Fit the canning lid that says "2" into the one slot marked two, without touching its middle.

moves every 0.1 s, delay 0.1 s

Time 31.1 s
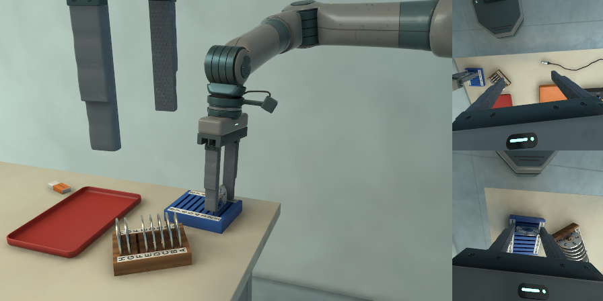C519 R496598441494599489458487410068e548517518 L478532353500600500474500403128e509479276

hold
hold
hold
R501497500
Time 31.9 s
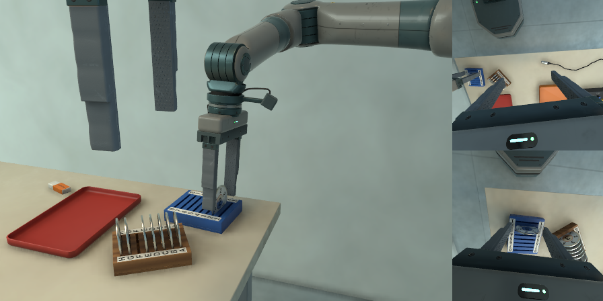C519 R496596441494599489458487410086e548516518 L478532353500600500474500403128e509479276

R501456500e501475500
R501455500e501473499
R502459500
R502467500
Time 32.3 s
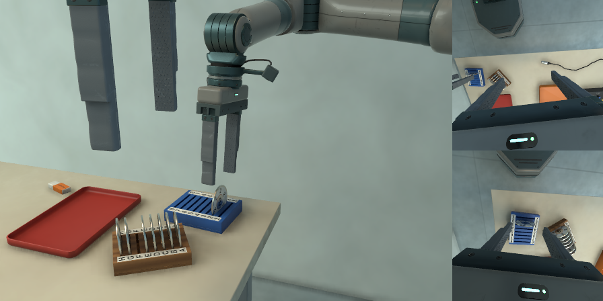C519 R496582441494599489458487410086e549508518 L478532353500600500474500403128e509479276

R502480501
R500490501
R501497500
hold
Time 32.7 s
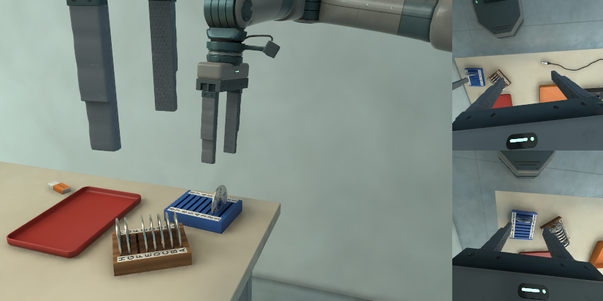C519 R496573441494599489458487410086e549503518 L478532353500600500474500403128e509479276

hold
hold
hold
hold
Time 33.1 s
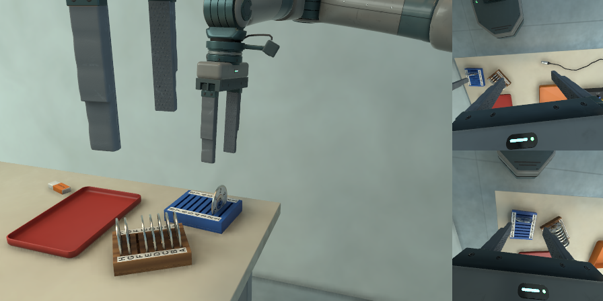C519 R496573441494599489458487410086e549503518 L478532353500600500474500403128e509479276

hold
hold
hold
hold
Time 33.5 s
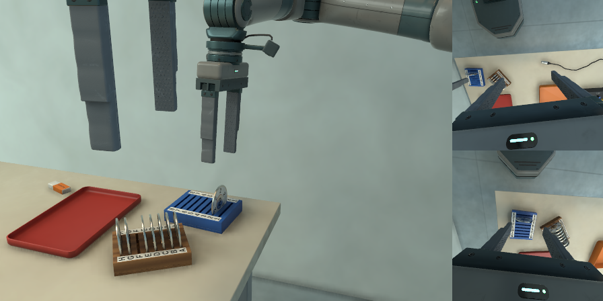C519 R496573441494599489458487410086e549503518 L478532353500600500474500403128e509479276

done
